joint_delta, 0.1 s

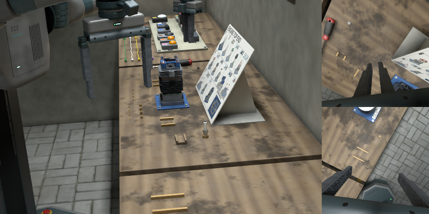R joints 116 35 -107 52 -72 102 -125, 731 -403 349, 0 0 -100, -64 -77 0, 128. L joints 82 87 -69 97 -88 102 -100, 460 637 191, 0 -1 -100, 94 -35 0, 17. Torso joints 659. Base. Camera 1329 -1380 734, -42 83 -36, 90 43 -6

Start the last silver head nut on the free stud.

R500500500499500500500500 L466526487409482452481502 B500500500
